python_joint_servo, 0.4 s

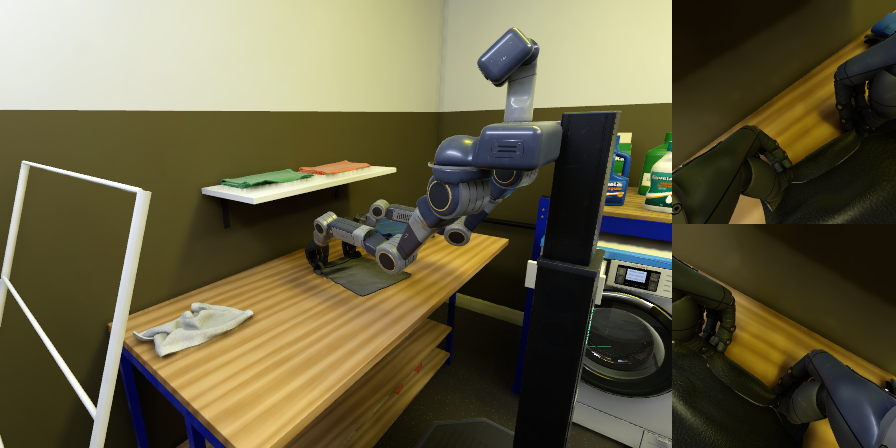R joints 14 42 -35 62 20 -58 23, 662 -120 825, 2 20 -98, 100 -2 2, 1, tips 16 37 125, 22 53 126, 4 53 126, -13 47 121, -28 49 109. L joints -21 49 19 45 2 -56 -6, 679 11 823, -3 -21 -98, -97 22 -2, 0, tips 15 -42 123, 19 -58 126, 4 -57 125, -12 -51 122, -28 -53 110. Torso joints 580. Base. Camera -214 949 1354, 63 -72 -28, -76 -65 -3
right.servo_j([0.247, 0.732, -0.620, 1.082, 0.355, -1.008, 0.396])
right.gripper.move(0.001)
right.move_thumb(0.016, 0.037, 0.125)
right.move_index(0.022, 0.053, 0.126)
right.move_middle(0.004, 0.053, 0.126)
right.move_ring(-0.013, 0.047, 0.121)
right.move_little(-0.028, 0.049, 0.109)
left.servo_j([-0.362, 0.855, 0.331, 0.790, 0.034, -0.971, -0.110])
left.gripper.move(0.000)
left.move_thumb(0.015, -0.042, 0.123)
left.move_index(0.019, -0.058, 0.126)
left.move_middle(0.004, -0.057, 0.125)
left.move_ring(-0.012, -0.051, 0.122)
left.move_little(-0.028, -0.053, 0.110)
torso.move(0.580)
base.move(0.000, 0.000, 0.000)

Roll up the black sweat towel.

right.servo_j([0.295, 0.585, -0.631, 1.269, 0.178, -0.875, 0.471])
right.gripper.move(0.000)
right.move_thumb(0.019, 0.069, 0.111)
right.move_index(0.019, 0.035, 0.118)
right.move_middle(0.005, 0.043, 0.121)
left.servo_j([-0.426, 0.681, 0.342, 1.045, 0.069, -0.838, -0.094])
left.move_thumb(0.019, -0.065, 0.112)
left.move_index(0.020, -0.042, 0.119)
left.move_middle(0.004, -0.049, 0.122)
